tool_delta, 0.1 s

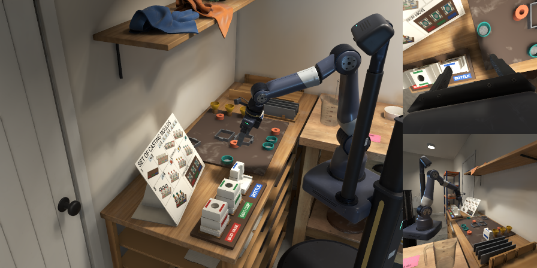R 171 842 1428, -25 96 10, 40 1 92, 92. Base. Camera 1050, 0 50 87, 100 1 0

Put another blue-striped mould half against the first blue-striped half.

R508563509499496500500 B500500500
